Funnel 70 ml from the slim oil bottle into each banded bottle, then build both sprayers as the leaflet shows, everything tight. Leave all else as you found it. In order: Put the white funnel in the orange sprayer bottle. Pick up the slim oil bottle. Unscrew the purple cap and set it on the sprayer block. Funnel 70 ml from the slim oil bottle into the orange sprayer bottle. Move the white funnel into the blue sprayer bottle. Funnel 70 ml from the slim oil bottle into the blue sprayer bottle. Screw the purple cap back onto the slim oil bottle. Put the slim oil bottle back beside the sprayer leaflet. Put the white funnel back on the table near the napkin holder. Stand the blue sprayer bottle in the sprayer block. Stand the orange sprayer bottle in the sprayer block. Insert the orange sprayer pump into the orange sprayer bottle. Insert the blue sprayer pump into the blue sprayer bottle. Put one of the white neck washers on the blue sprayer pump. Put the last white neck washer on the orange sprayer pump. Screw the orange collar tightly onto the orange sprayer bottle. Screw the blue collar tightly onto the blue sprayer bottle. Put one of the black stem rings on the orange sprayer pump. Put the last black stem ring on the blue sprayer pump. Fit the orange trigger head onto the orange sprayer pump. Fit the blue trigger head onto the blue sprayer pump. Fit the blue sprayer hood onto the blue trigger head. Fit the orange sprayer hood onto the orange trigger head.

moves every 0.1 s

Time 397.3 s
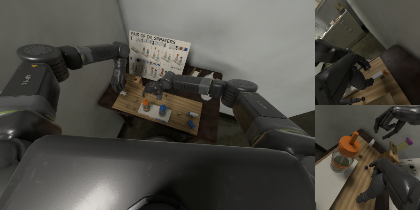C564 R490659344500600501405500531072t515488623i515606624m506544575r490540566l478539559e579587303 L442640349500600500533500594032t515477624i523430625m506430625r490460566l479461559e413562315 E504564

hold
hold
hold
hold
hold
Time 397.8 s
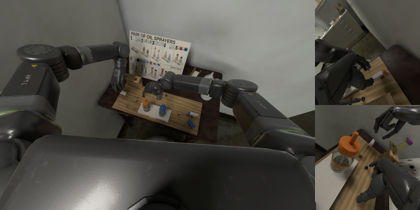C564 R490659344500600501405500531072t515488623i515606624m506544575r490540566l478539559e579587303 L442640349500600500533500594032t515477624i523430625m506430625r490460566l479461559e413562315 E504564

hold
hold
hold
hold
hold
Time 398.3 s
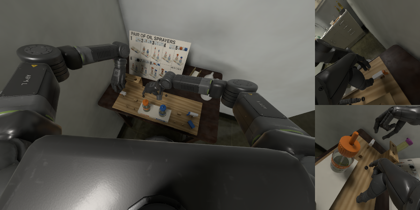C564 R490659344500600501405500531072t515488623i515606624m506544575r490540566l478539559e579587303 L442640349500600500533500594032t515477624i523430625m506430625r490460566l479461559e413562315 E504564

hold
hold
hold
hold
hold
